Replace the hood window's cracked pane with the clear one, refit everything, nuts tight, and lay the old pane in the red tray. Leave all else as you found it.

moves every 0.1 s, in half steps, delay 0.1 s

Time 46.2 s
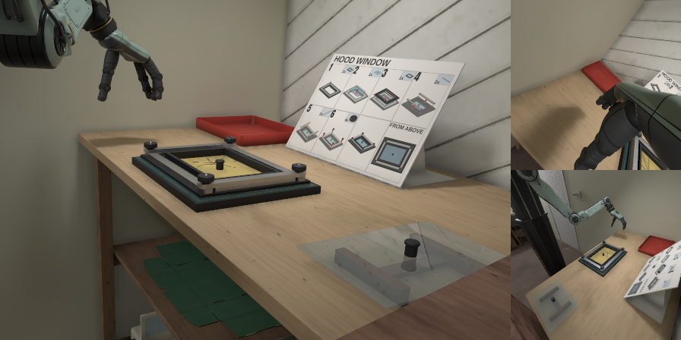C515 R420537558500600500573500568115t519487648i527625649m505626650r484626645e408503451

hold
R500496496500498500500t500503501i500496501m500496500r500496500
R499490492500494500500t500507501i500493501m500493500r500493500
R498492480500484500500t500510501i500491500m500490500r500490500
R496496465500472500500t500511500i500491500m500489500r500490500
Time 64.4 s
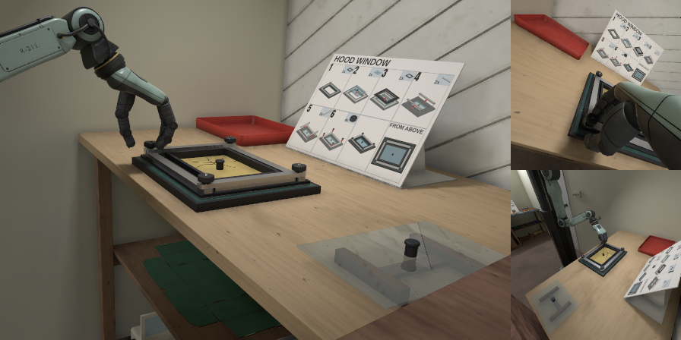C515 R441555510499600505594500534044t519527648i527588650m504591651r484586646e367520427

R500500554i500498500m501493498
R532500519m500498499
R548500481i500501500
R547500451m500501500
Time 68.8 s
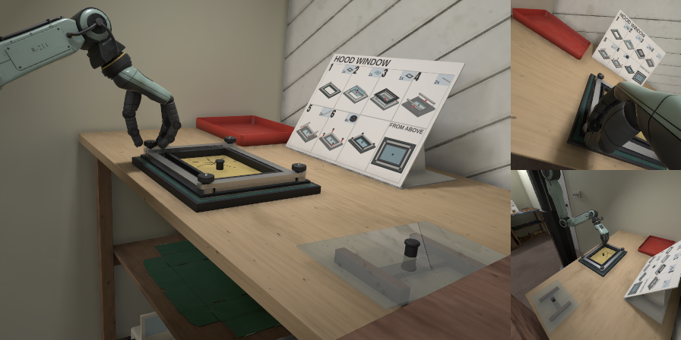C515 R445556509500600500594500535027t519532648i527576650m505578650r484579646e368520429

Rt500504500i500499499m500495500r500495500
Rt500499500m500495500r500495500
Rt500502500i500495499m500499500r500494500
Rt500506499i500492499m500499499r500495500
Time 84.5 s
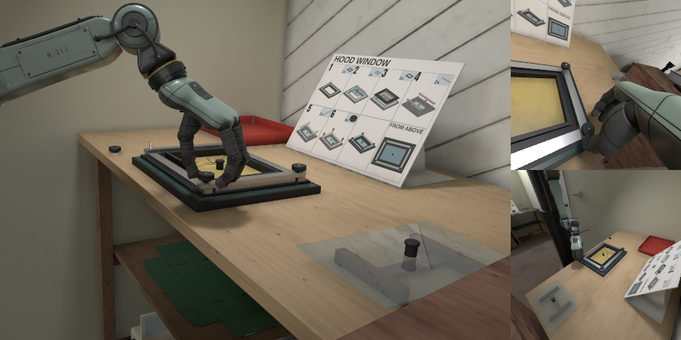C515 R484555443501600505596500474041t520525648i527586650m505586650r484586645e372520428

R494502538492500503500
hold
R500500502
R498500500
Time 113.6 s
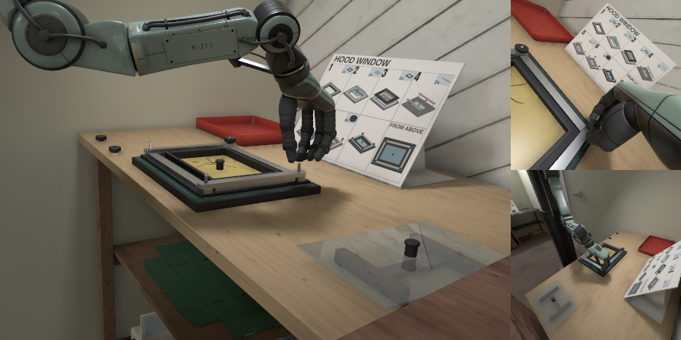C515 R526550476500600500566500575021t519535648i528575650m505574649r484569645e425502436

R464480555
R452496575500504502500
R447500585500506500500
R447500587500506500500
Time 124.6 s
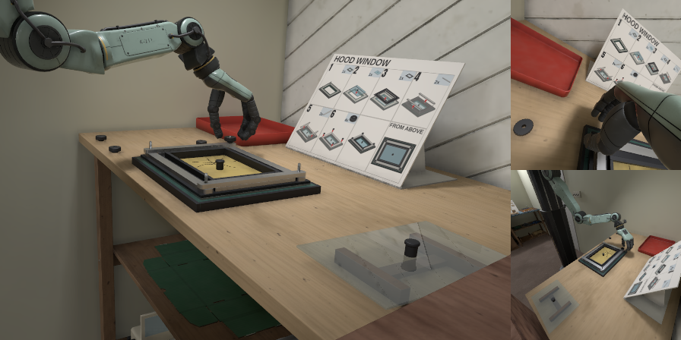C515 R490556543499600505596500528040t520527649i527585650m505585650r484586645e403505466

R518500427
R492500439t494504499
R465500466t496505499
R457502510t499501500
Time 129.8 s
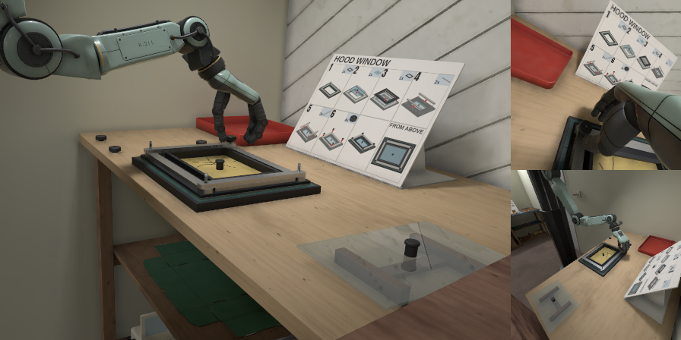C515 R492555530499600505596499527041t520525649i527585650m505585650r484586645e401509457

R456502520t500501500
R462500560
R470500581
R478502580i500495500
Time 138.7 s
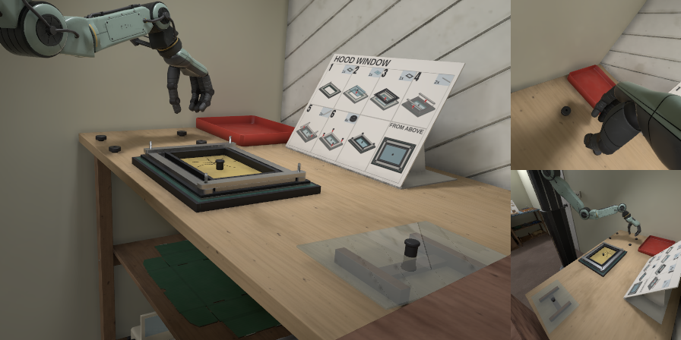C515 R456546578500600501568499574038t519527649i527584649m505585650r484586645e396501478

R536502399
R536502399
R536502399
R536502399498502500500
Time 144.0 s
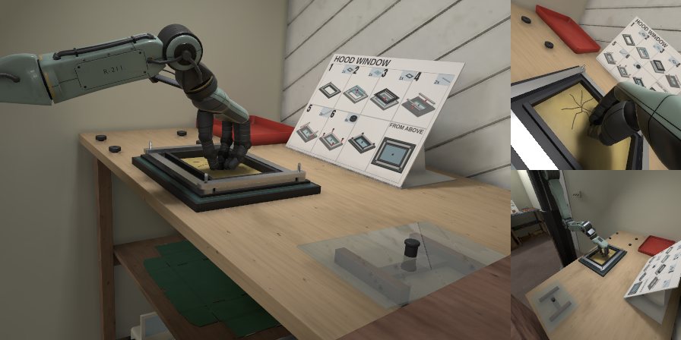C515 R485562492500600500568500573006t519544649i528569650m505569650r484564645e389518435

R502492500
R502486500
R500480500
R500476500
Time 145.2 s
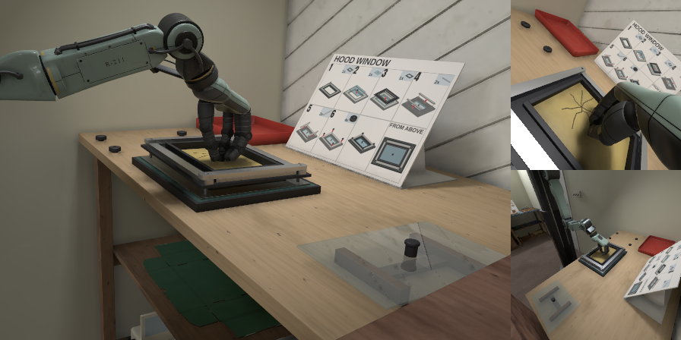C515 R485557492500600500568500573006t519544649i527569650m505569650r484563645e390517436

R496490498
Rt503519493m501492496
R498488500
R498484500
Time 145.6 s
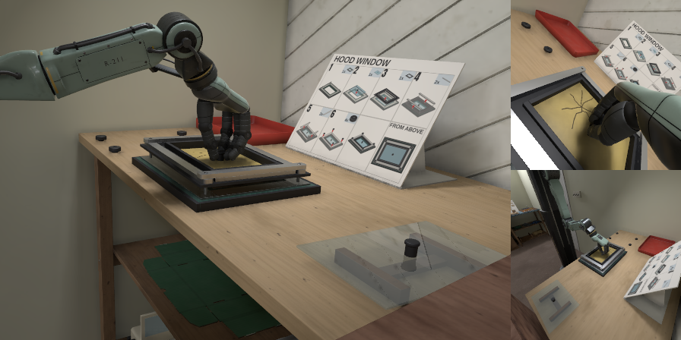C515 R485556492500600500568500573006t519544649i527569650m505569650r484563645e390517436

R500478500
R500476500
R498474500
R498474500
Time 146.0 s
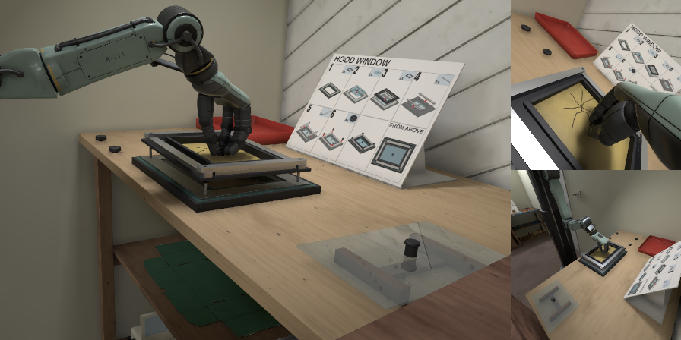C515 R485553492500600500568500573006t520544649i527569650m506569650r484563645e390517436

R498474500
R500474498
R500476498
R500476500
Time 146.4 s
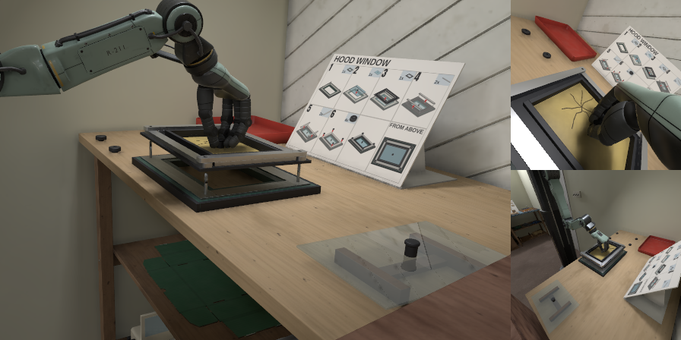C515 R485549492500600500568500573006t520544649i527569650m506569650r484563645e391517436

R498478500
R498480500
hold
hold
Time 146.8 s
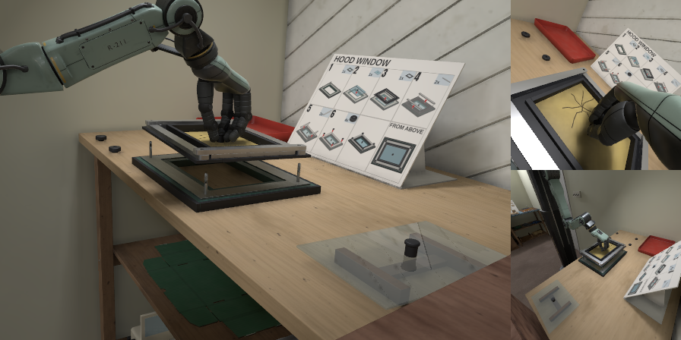C515 R485546492500600500568500573005t520544649i527569650m506568650r484563645e392517436

hold
R495492506
R489492513
R479492526
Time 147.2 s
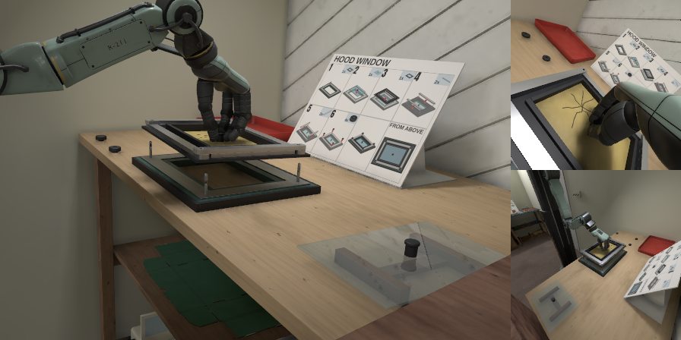C515 R484547493500600500568500573005t520544649i527569650m506568650r484563645e392517437

R470492541
R460492554
R453492564
R451492569
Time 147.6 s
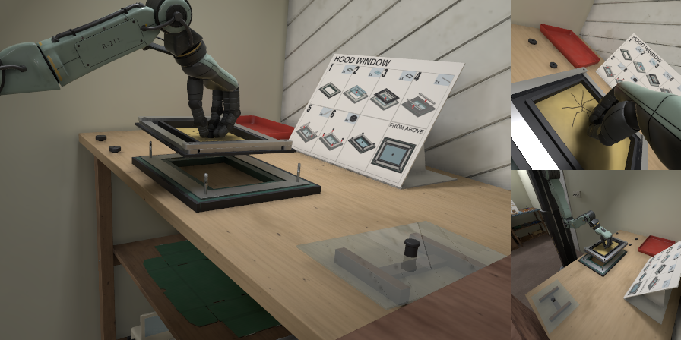C515 R477547503500600500568500573005t520544649i527569650m506568650r484563645e389517438

R448492571
R448494571t503518494
R448492571502498500500
R448492571
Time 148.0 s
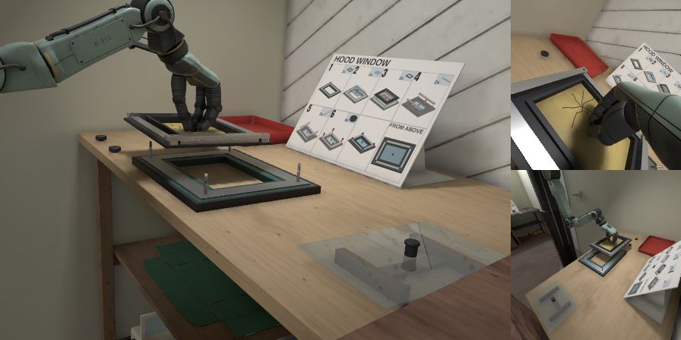C515 R466547520500600500568500573005t520544649i527569650m506568650r484563645e386517442

R448492571
R448492571
R448490571
R448490571
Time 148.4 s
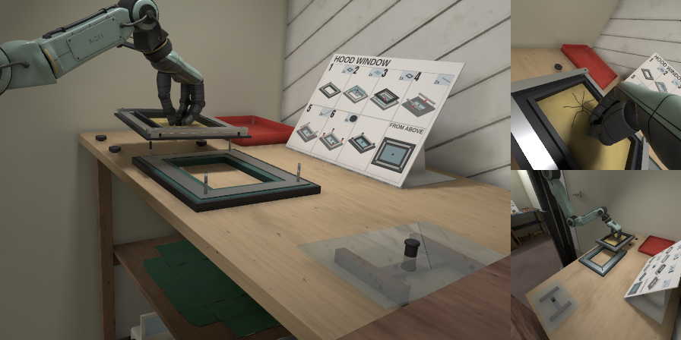C515 R455547536500600500568500573006t521544649i527569650m506568650r484563645e385517447

R448492571500498500500
R448492571
R448492571
R451490569
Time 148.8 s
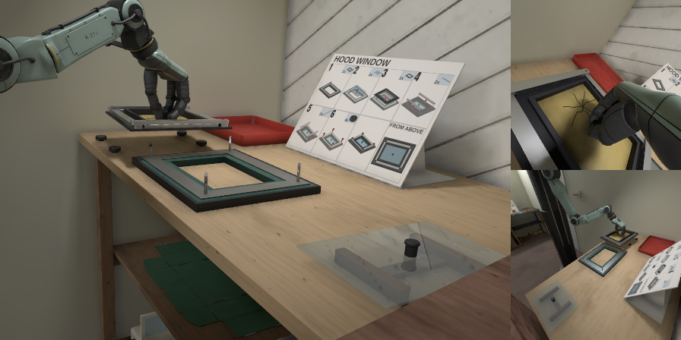C515 R442547554500600499567501574006t521544649i527569650m506568650r484563645e384514457

R453492566
R460500554
R470510539
R482524522502498500500
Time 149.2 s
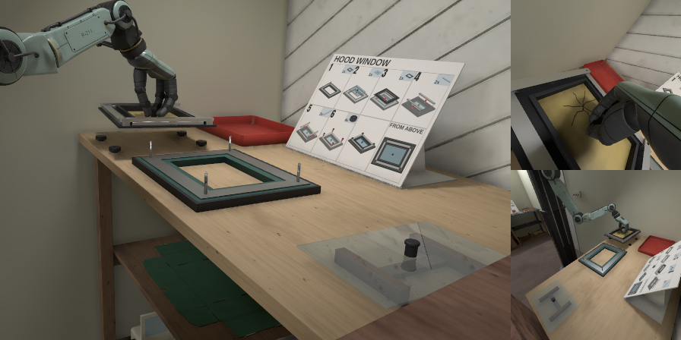C515 R434548566500600499567501574006t522544649i527569650m506568650r484563645e384512464

R491530511t500518493
R498524502
R500512498
R500502498
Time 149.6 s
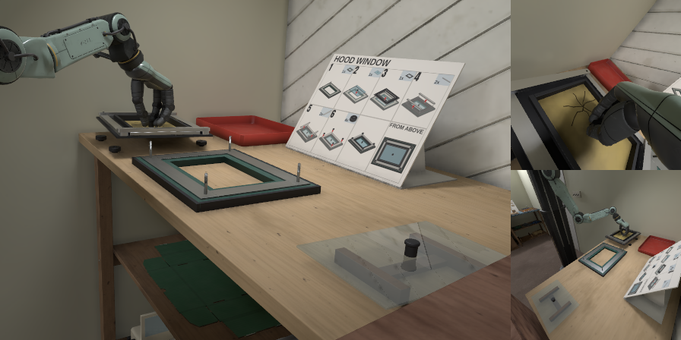C515 R433556569500600500567500575006t521544649i527569650m506568650r484563645e383512465

hold
hold
hold
hold
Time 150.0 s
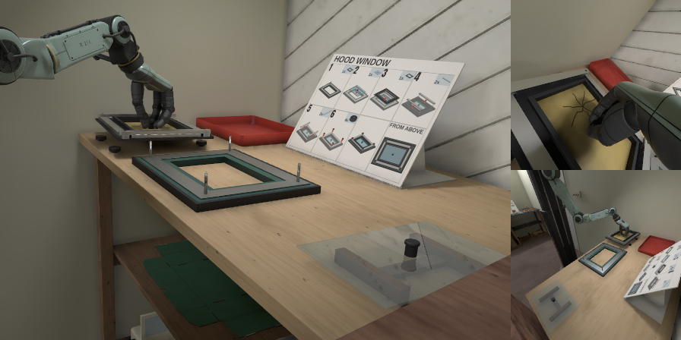C515 R433556569500600500567500575006t521544649i527569650m506568650r484563645e383512464

R500490498
R500490496
hold
hold
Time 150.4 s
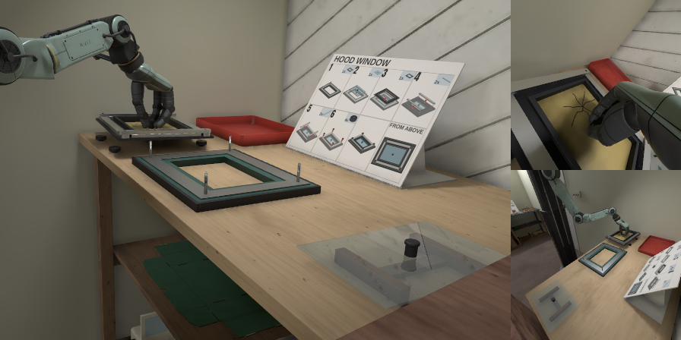C515 R433556568500600500567500575006t521544649i527569650m506568650r484563645e383512464

Rt500518494
hold
R498494500
R498500500500496500500
R498506500500494500500
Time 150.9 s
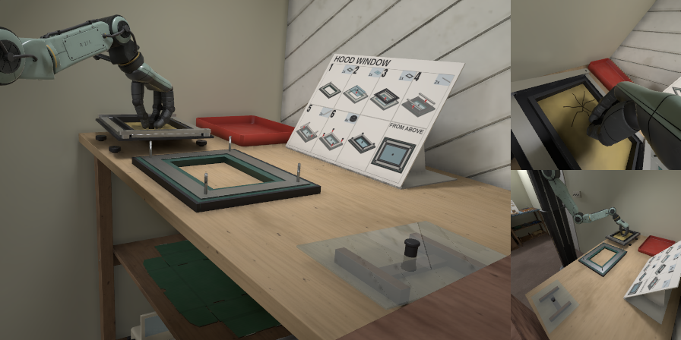C515 R432556568500600500566500575006t521544649i527569650m506568650r484563645e383512464

R500510500
R498512500500498500500
R498514500
R498514498
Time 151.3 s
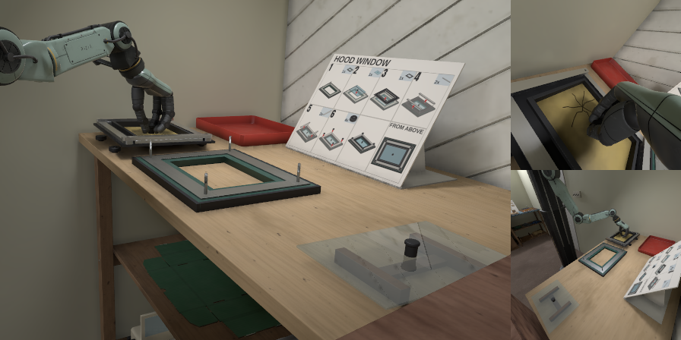C515 R432560569500600499564501577006t521544649i527569650m506568650r484563645e383512464

R500514498
R500512498
R498516496
R498514498
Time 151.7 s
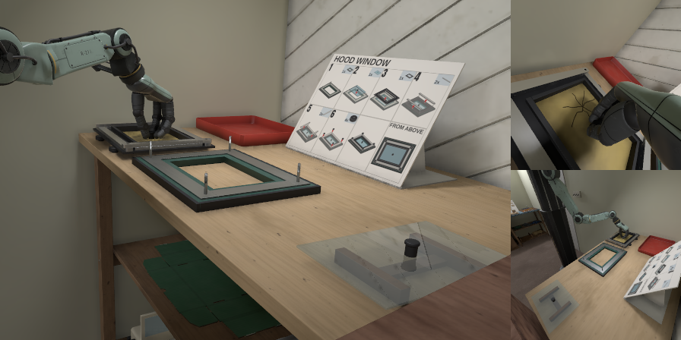C515 R432564569500600500564500577006t521544649i527569650m506568650r484563645e383512464

hold
R500506500
hold
hold
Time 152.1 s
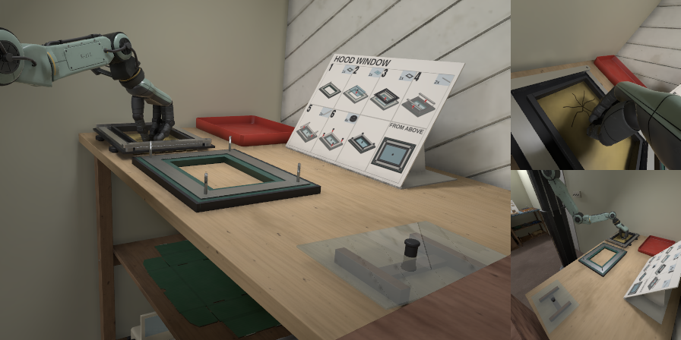C515 R432566569500600500564500577006t521544649i527569650m506568650r484563645e383512464

R500498500t499518494m500492496
hold
hold
hold
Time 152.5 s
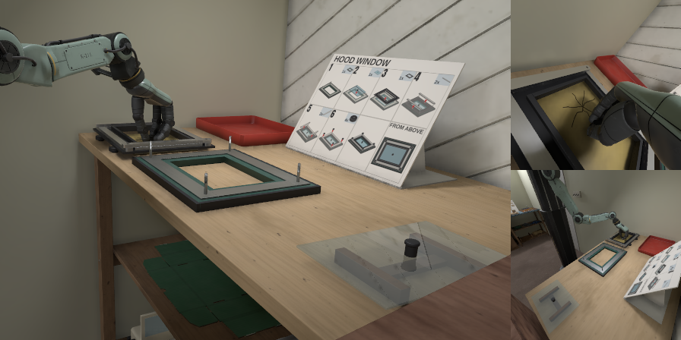C515 R432566569500600500564500577006t520544649i527569650m505568649r484563645e383512464

R500500500t500511497i499492498m501496498
Rt500502500i500499500m500499500
Rt500499500i500501500m500501500r500501500
hold
Rt500499499i500501499m500501499r500502500
Ri500501500r500502500
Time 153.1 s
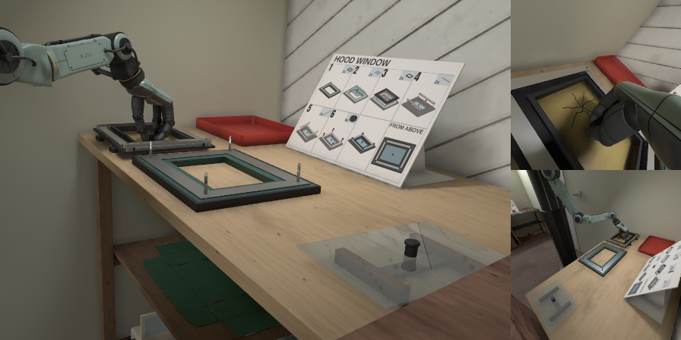C515 R432566569500600500564500577009t520542649i527570650m505570650r484564645e383512464

Rt500496500i500505500m500504500r500505500
Rt500492500i500509500m500508500r500510500
Rt500488500i500513500m501512500r500515500
Rt500489500i500512500m501511500r500515500
Rt500492500m500508500r500512500
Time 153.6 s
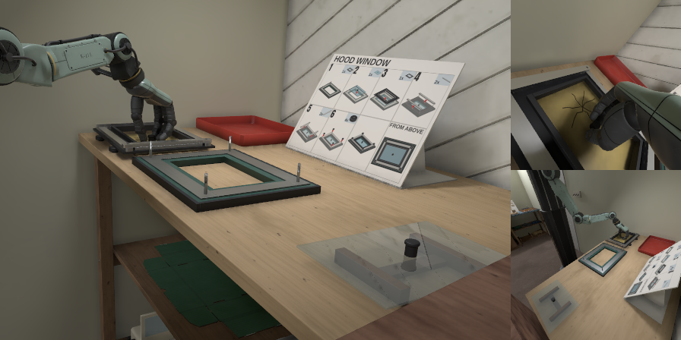C515 R432566569500600500564500577025t520534649i527579650m505578649r484574645e383512464

Ri500505500
Ri500503500
hold
R500496500
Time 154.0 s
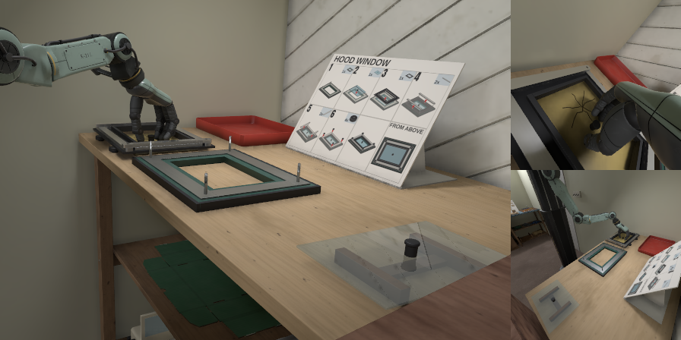C515 R432566569500600500564500577041t520526649i528588650m505586649r484586645e383512464

R500490498i499500500
R500474498i500498500
R500452498
R500436500
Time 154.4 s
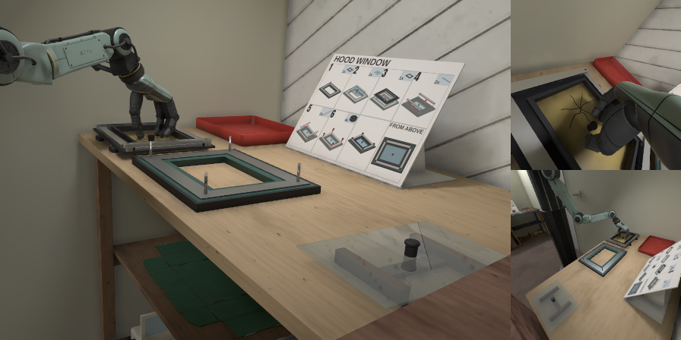C515 R432560568500600500564500577041t520526649i527586650m505586649r484586645e383512464

R500432500i500499500
R500438500
R500456502
R500474502
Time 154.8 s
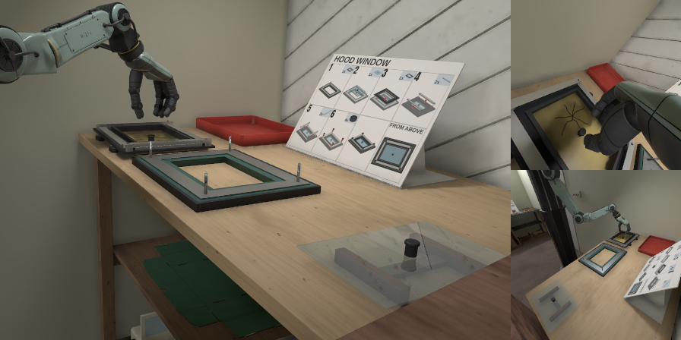C515 R432547569500600500564500577041t520526649i527586650m505586649r484586645e384511466

hold
hold
hold
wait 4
R502502500
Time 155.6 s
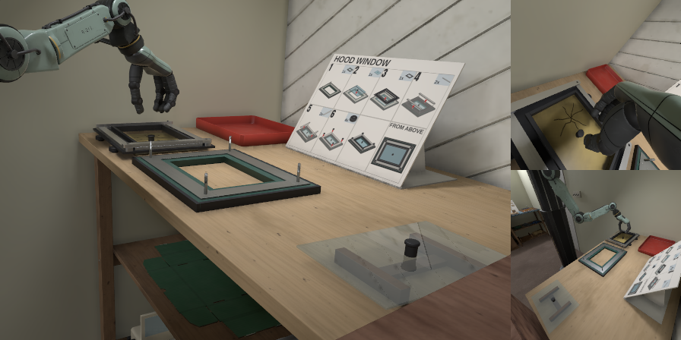C515 R432546569500600500564500577041t520526649i527586650m505586649r484586645e384511466

hold
R500500500
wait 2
Rt500498501i500504502m500501501
Rt500487502i501516503m501510502r500489495
Rt500473501i502527501m502524502r501473478
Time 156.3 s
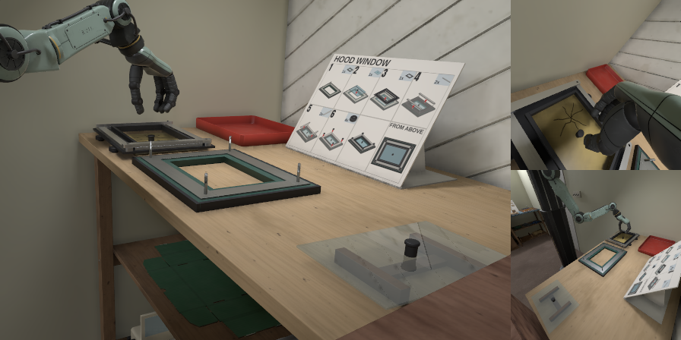C515 R432546569500600500564500577042t520526649i527587650m505586650r484586645e384511466

Rt500467498i503528499m503533500r502465454
Rt500474497i502523497m502529498r503476444
Ri501513497r502490463
Rr501498485
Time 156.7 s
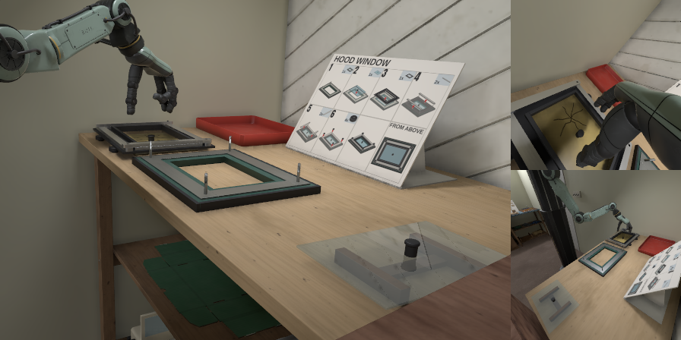C515 R432546569500600500564500577114t519490648i530622650m508622650r486548590e384511466

Rr500500494
Rt500505501i501500500m501499500
R507500489t500508501i500496500m501495500
R519500474500502500500t500510501i500493500m500491500
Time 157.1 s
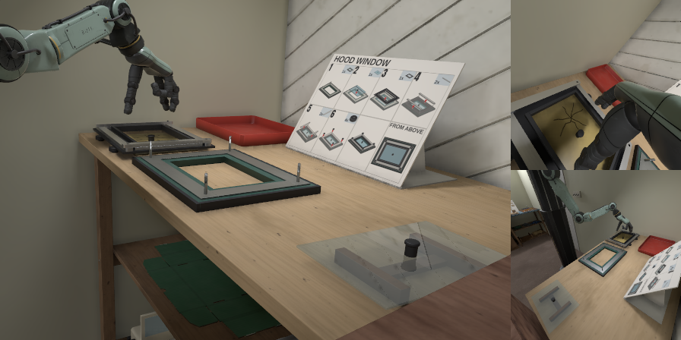C515 R432546569500600500564500577115t519489648i530623650m508625650r487548581e384511466

R535500449500506500500t500510500i500492499m500490500
R552498429500510500500t500511500i500494498m500489500
R559500418500510500500t500511500i500494499m500489500
R561500414500510500500t500510500i500493500m500489500
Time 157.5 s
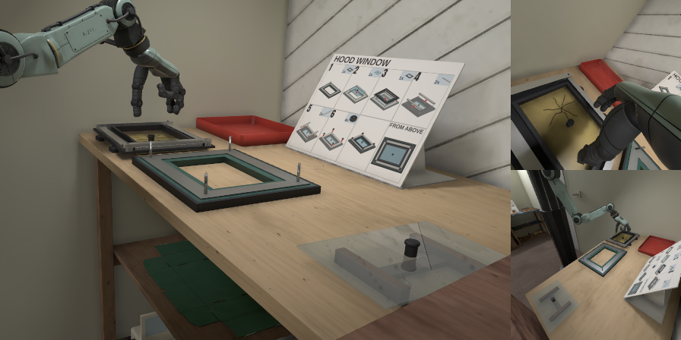C515 R440546558500600500568500574092t520502649i530612650m508614650r487548580e384513460

R561500412500512500500t500511500i500490500m500489500
R561500414498512500500t500510500i500489500m500489500
R561502414498510500500t500509500i500489500m500489500
R563500412498510500500t500509500i500490500m500489500
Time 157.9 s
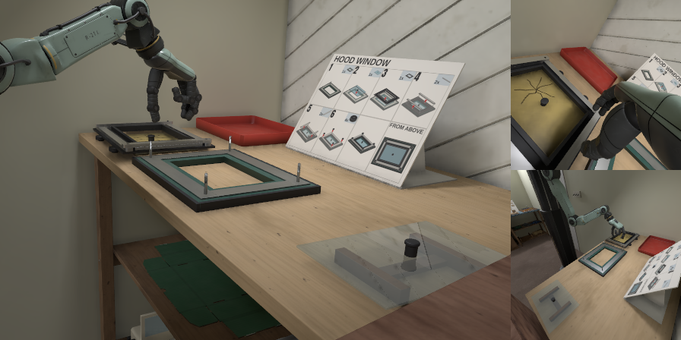C515 R455546536500600500574500567063t520517649i530599650m508598650r487548580e385516448

R563500412498512498500t500508500i500490500m500489500
R561500414500512498500t500507500i500494500m500495500
R561500414498512500500t500502500i500495500m500496500
R561500414498510500500t500498500i500499500m500500501
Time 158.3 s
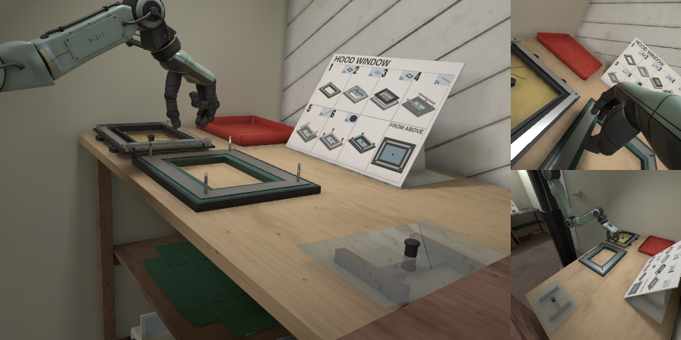C515 R469546516500600501580500561043t520526649i530589650m508587650r487548580e386517442

R563500414498510500500t500503499i500497500m500497500r500500499
R563500412498512500500t500501500i501499500m500499500r500501500
R563500412498512498500t500502500i500499500m500498500
R561500414500510498500t500508499i500496500m500496499r500500498
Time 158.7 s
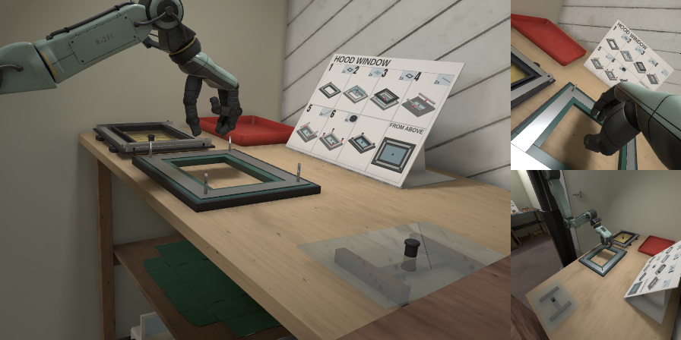C515 R483546497500600500584500554040t520527649i531586650m508585650r487549580e389517438

R561500414500510500500t500501500i500499500m500501500r500499500
R561500414498512500500m500501500
R561500414498512500500r500500501
R561500414498512500500
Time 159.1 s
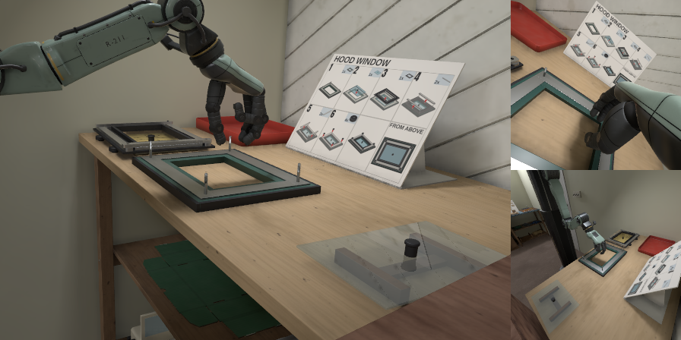C515 R496546477500600501588500547037t520529649i531585650m508584650r487548579e395516434

R561498412498512498500
R561498412498510498500
R561500414500510500500
R561500414500512500500
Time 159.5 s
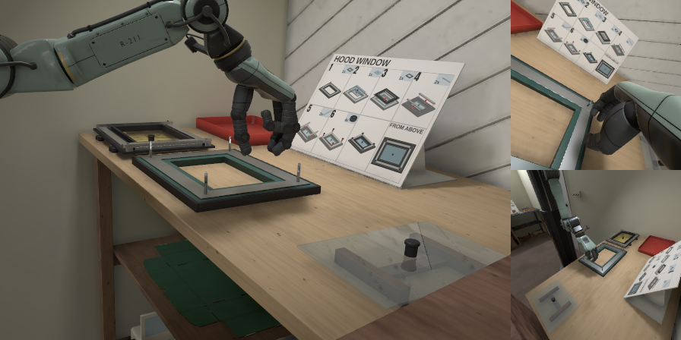C515 R508546460500600500592500540038t520528649i531585650m508584650r487548580e401514431

R563500414498512498500
R563498414498510498500
R561498414498512500500
R559498414498512498500
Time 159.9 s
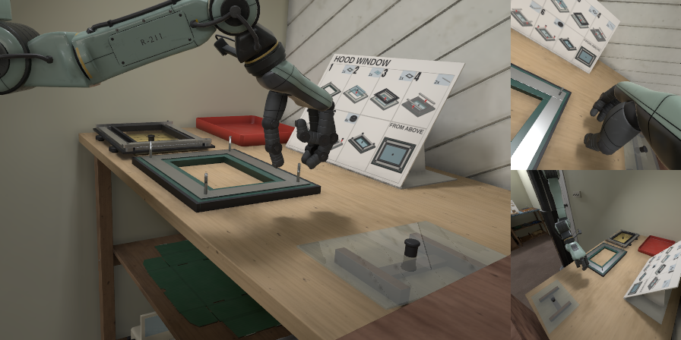C515 R522546440499600501595500532038t520528649i531585650m508584650r487548580e412510426

R561500414498510498500
R561500412500510498500
R561498414500512498500
R561498414498512498500
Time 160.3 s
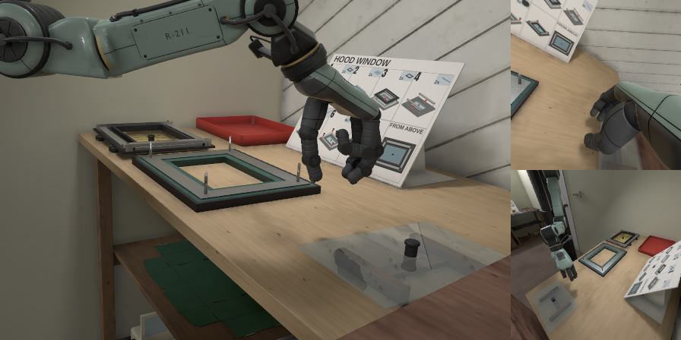C515 R537546418500600501597500523038t520528649i531585650m508584650r487548580e427500417

R561498414498512498500
R561500416498512498500
R554504425498510498500
R542510440498508498500
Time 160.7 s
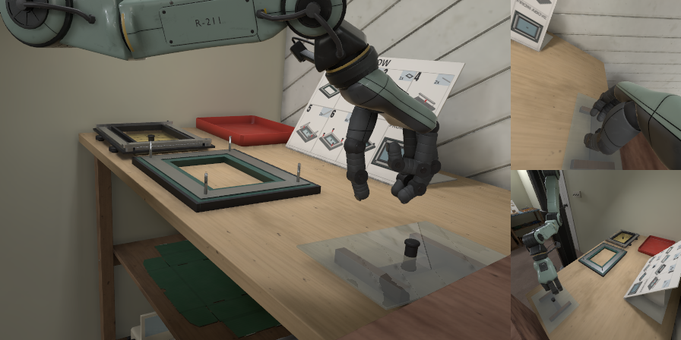C515 R549546401499600501599500516038t520528649i531585650m508584650r487548580e437491410

R526522464
R511532487
R502524500
R500508504
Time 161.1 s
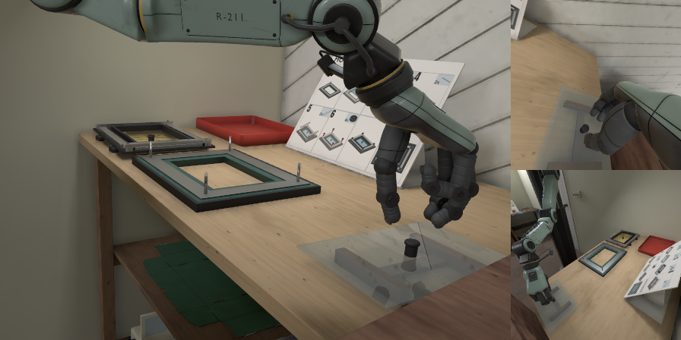C515 R555551392500600500599500512038t520528649i531585650m508584650r487548580e444482405

hold
hold
R502508502
R502518502
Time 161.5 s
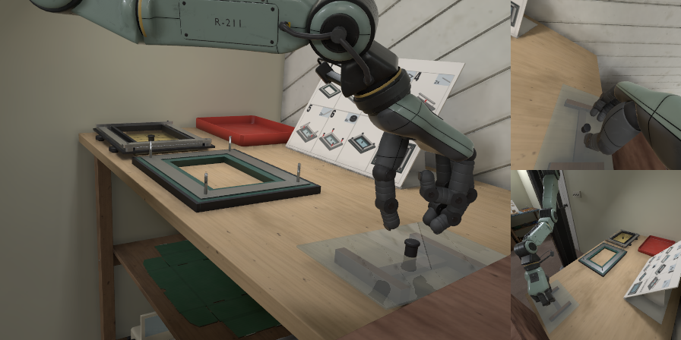C515 R555552392500600500599500512038t520528649i531585650m508584650r487548580e444482406

R502528502
R502534500
R502530500
R502520500
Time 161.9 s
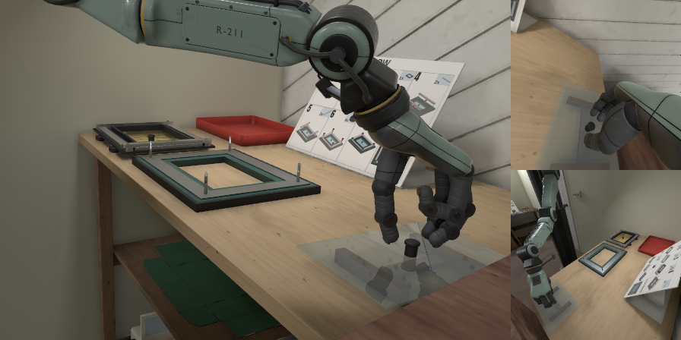C515 R556558392500600500599500512038t520528649i531585650m508584650r487548580e446479405

R500510502500500500500
hold
R500500500
hold
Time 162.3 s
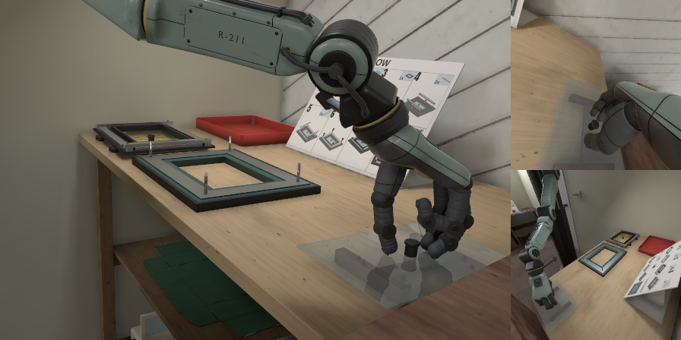C515 R556560392500600500599500512038t520528649i531585650m508584650r487548580e447477405

hold
Rt500502500i500498500m500498500
Rt500505500i500495500m500495500
Rt500505500i500495500m500495500
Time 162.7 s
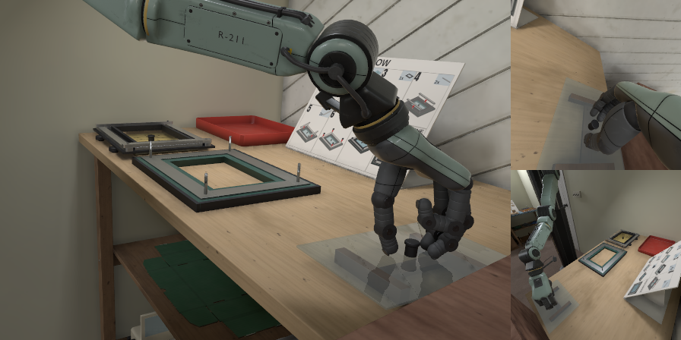C515 R556561392500600500599500512034t520530649i531583650m508582650r487548580e447477405

Rt500505500i500495500m500495500
Rt500504500i500495500m500495500
Rt500504500i500495500m500495500
Rt500504500i500495500m500495500
